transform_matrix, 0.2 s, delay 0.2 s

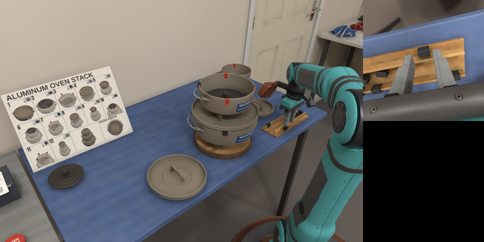R 198 -406 58, -1 0 -100, 42 91 0, 29. Camera 154 708 762, 37 -74 -57, -90 -44 -1
matrix: -0.908 0.418 -0.005 0.198 0.418 0.909 -0.001 -0.406 0.005 -0.003 -1.000 0.058; gripper: 0.029

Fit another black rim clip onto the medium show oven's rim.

matrix: -0.912 0.410 0.002 0.198 0.410 0.912 0.000 -0.405 -0.002 0.001 -1.000 0.040
